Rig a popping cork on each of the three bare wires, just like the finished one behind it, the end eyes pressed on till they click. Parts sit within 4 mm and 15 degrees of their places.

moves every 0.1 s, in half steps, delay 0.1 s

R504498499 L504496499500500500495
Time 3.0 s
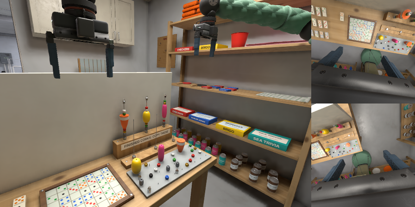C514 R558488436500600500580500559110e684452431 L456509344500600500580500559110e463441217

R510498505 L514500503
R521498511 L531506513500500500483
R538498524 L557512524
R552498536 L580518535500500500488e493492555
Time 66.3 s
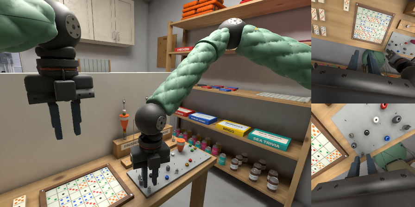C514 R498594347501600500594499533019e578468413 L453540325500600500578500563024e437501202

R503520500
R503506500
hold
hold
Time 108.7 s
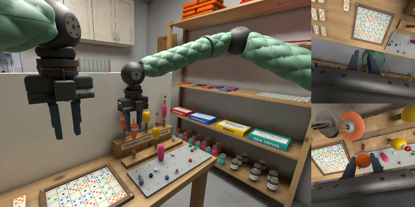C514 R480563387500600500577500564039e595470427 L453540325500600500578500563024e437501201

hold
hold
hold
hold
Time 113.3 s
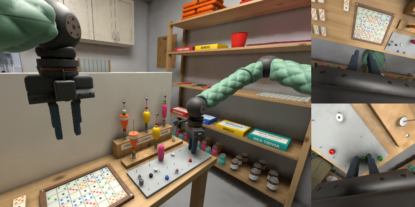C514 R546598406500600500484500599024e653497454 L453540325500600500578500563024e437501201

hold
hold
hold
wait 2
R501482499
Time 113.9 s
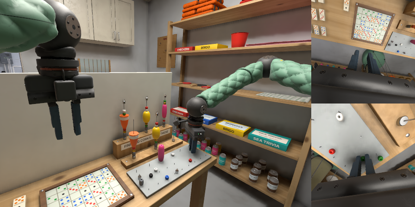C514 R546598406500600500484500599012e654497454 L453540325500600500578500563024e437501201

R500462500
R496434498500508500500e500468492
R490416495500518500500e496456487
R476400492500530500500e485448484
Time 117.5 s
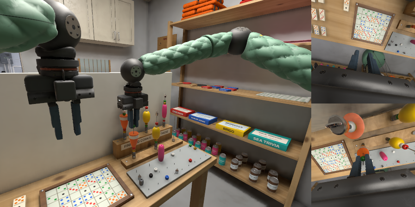C514 R480563387500600500577500563012e595471427 L453540325500600500578500563024e437501201

R504504499
R503496497
hold
R503498500500500500510
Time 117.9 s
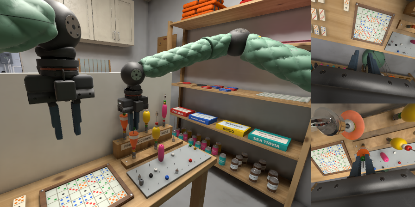C514 R480564387500600500578500563012e594472428 L453540325500600500578500563024e437501201

hold
hold
hold
hold
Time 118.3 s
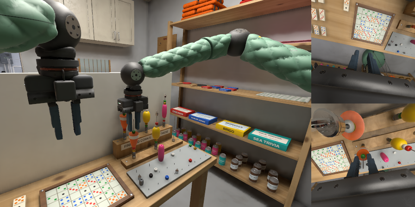C514 R480564387500600500578500563022e595472428 L453540325500600500578500563024e437501201

hold
R503478500e492498494
R503458500e495488491
R501438499e499484490
R503434497e500484492
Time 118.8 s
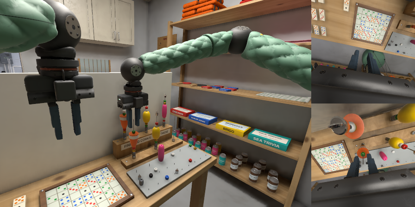C514 R480557387500600500578500563022e596468426 L453540325500600500578500563024e437501201

R509442495e502488493
R516462491500498500500e503492497
R532486479500492500500e508500503
R548504467500484500500e514502509
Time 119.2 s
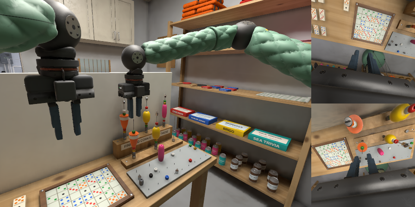C514 R484550384500600500575500566022e599464426 L453540325500600500578500563024e437501201

R563530456500478500500e515512516
R569550451500476500500e512520519
R566572454500474500500e502534520
R556584460500472500500e493540520
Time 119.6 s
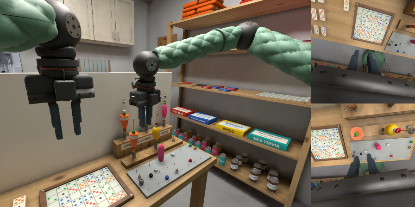C514 R495559376500600501564500577022e604466429 L453540325500600500578500563024e437501201

R542592469499472499500e482550519
R534592478499474499500e475554517
R523586484500478500500e474556516
R516572491500482500500e475548512
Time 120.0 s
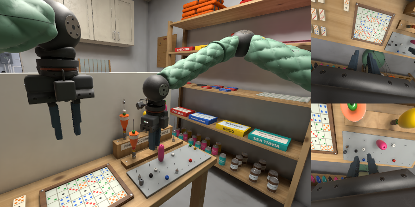C514 R502578371500600500549500587022e601474433 L452540325500600500578500563024e437501201

R509558495499486501500e477542507
R506542497e480534505
R504530499500498500500
R503520500
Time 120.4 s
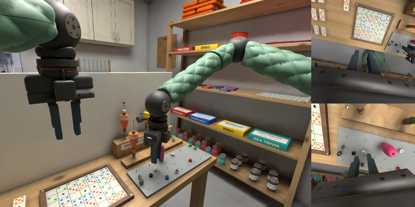C514 R503589370500600500544500590022e599480434 L453540325500600500578500563024e437501201

hold
R501500499
hold
hold
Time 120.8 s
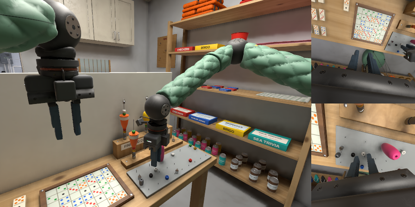C514 R503590370500600500544500590022e598480434 L453540325500600500578500563024e437501201

R504510502
R504524502
R504532502
R503530500
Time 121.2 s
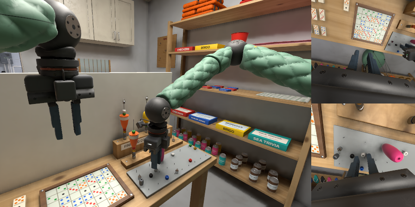C514 R503594370500600500544500590022e597483434 L453540325500600500578500563024e437501201

R503524500
R503516497
hold
hold
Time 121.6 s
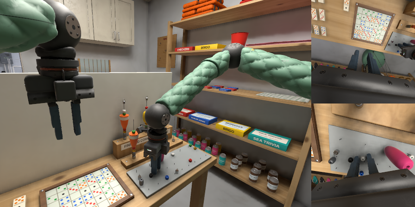C514 R503598370500600500544500590022e596486435 L453540325500600500578500563024e437501201

hold
R503498500501498501478
hold
R503498500500500500500
hold
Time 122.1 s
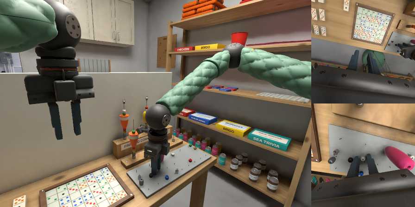C514 R503598370500600500543500590013e596486435 L453540325500600500578500563024e437501201

hold
hold
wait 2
R501482499e496496496
R501464499e502486496
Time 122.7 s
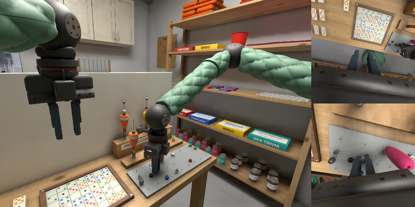C514 R503597370500600500543500590012e596485435 L453540325500600500578500563024e437501201

R500442500500506500500e509476495
R500426503500512500500e516470496
R495410507500516500500e517464492
R490396509500520500500e517458489
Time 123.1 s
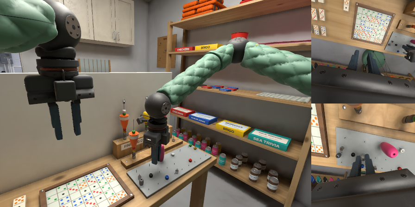C514 R502581371500600500551500586012e600477433 L453540325500600500578500563024e437501201

R482392513500524500500e515458487
R477396516500524500500e508462485
R468398524500524500500e501466483
R460402531500524500500e494472481
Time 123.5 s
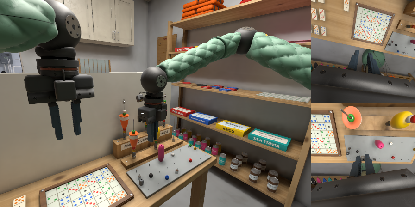C514 R497562375500600500563500577012e604467430 L453540325500600500578500563024e437501201

R453412535500522500500e485482481
R449424539500522500500e477488481
R449440539501520501500e470496482
R452460536501516501500e467504484
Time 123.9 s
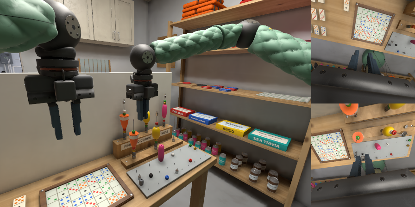C514 R485546383500600500576500565012e602462426 L453540325500600500578500563024e437501201

R463484528e466516490
R472500523500504500500e468520494
R487510512
R497512503
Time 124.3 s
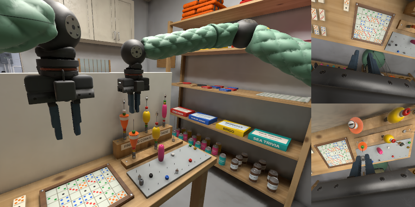C514 R480546387501600500578500563012e598463425 L453540325500600500578500563024e437501201

R504508499
hold
hold
hold
R501508499
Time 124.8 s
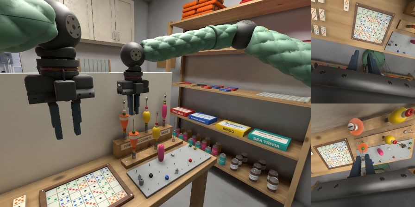C514 R480547387500600500577500563012e598464425 L453540325500600500578500563024e437501201

R501520499
R501524499
R504518499
R504518499
